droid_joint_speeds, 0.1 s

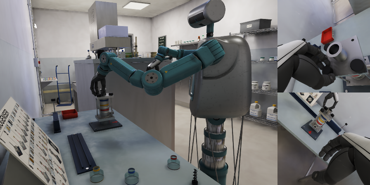R joints 96 55 -83 127 77 -63 31, 421 -129 258, 0 0 -100, 70 71 0, 38, tips 14 20 124, 24 73 125, 7 73 125. L joints 62 27 -28 74 43 -81 2, 639 260 208, 0 0 -100, -96 29 0, 23, tips 20 -29 123, 26 -66 125, 6 -69 125. Torso joints 366. Base. Camera 90 1162 393, 32 -93 -18, -95 -32 -3

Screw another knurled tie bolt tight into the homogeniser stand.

[0.00, 0.01, 0.00, 0.00, 0.01, 0.01, -0.02, 0.60, 0.000, 0.000, 0.000, 0.000, 0.000, 0.000, 0.000, 0.000, 0.000, 0.00, -0.29, -0.25, 0.30, -1.48, -0.53, 2.18, 0.71, -0.011, 0.003, 0.000, -0.010, -0.002, 0.000, 0.000, 0.000, 0.000, 0.000, 0.000, 0.000, 0.00]
